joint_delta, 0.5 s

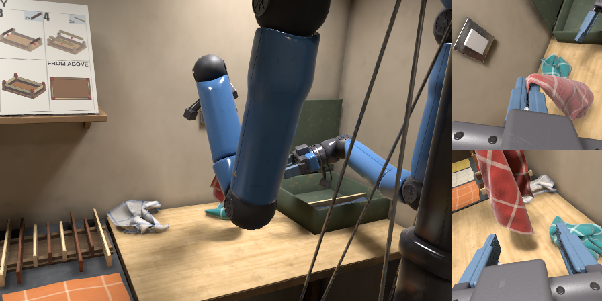R joints 9 -4 105 66 -82 -75, 484 -74 194, 34 86 -37, 93 -37 0, 80. L joints -1 6 138 31 -95 -72, 512 95 365, 63 -52 -58, -75 -21 -62, 6. Torso joints 755. Base. Camera -424 577 549, 85 -45 -26, -45 -89 5

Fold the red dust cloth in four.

R484525470505483488496 L531510478575491454494 B500500500
